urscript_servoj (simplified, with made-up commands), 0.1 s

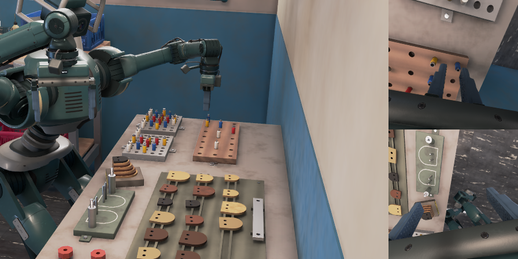R joints 151 60 -122 86 -63 114 -112, 397 -398 247, 0 0 -100, -71 -71 0, 110. L joints 110 72 -93 111 103 -103 -117, 390 342 83, -1 -1 -100, -38 92 0, 24. Torso joints 256. Base. Camera 1211 -1290 640, -44 83 -33, 88 48 4
right: servoj([2.6319, 1.0464, -2.1318, 1.5009, -1.1066, 1.9932, -1.9506])
right: rq_move(0)
left: servoj([1.9225, 1.2549, -1.6167, 1.9432, 1.7923, -1.8041, -2.0357])
left: rq_move(199)
set_torso([0.256])
set_base([0.000, 0.000, 0.0000])

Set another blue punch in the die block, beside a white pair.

left: servoj([1.9080, 1.2741, -1.6185, 1.9198, 1.7665, -1.8024, -2.0821])
set_base([0.000, 0.000, 0.0001])
